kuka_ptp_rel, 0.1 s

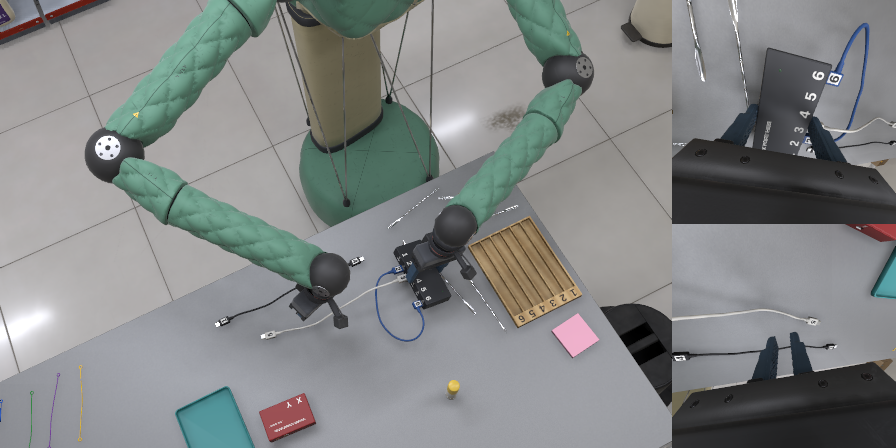R joints 59 77 -75 108 -111 94 20, 626 -608 100, -15 -28 -95, 21 -95 24, 18. L joints 60 1 -76 82 -115 81 64, 702 -327 58, -5 -30 -95, -17 -94 30, 70. Torso joints 836. Camera 1145 -765 1692, -37 19 -91, 57 82 -6

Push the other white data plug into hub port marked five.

R: PTP_REL {A1 0.04, A2 -0.14, A3 -0.89, A4 -0.48, A5 -1.92, A6 1.16, A7 -8.46}
L: GRIP(59.6)
